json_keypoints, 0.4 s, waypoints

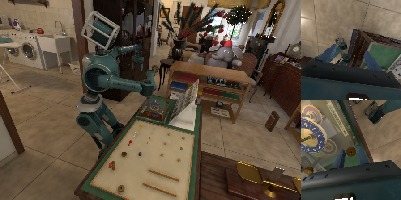R 402 23 106, -1 2 -100, -80 60 2, 36. L 299 360 240, 0 0 -100, 92 -38 0, 86. Base. Camera 281 -1164 714, 10 88 -47, 99 -7 9
{"right": {"points": [403.1, 20.7, 226.3, 424.1, 6.4, 105.7, 379.0, 40.0, 107.0]}, "left": {"points": [298.9, 361.0, 360.2, 347.7, 340.3, 240.2, 249.7, 380.6, 240.2]}, "base": [0.0, 0.0, 0.000]}

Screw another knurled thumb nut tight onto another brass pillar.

{"right": {"points": [402.7, 20.8, 226.6, 409.5, 17.5, 106.4, 393.1, 29.4, 106.9]}}
